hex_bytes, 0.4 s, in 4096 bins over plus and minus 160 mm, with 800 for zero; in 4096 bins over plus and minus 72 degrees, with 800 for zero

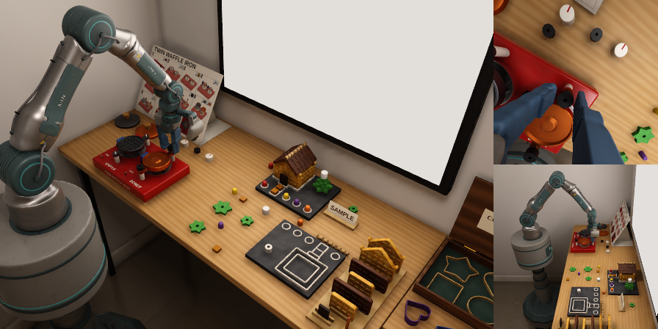R -261 1037 1358, -1 100 0, 88 0 -47, 33. Base. Camera 1139, 0 63 77, 100 0 0

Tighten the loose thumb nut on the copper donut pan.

87E7CB7F88068003E0A0F800800800
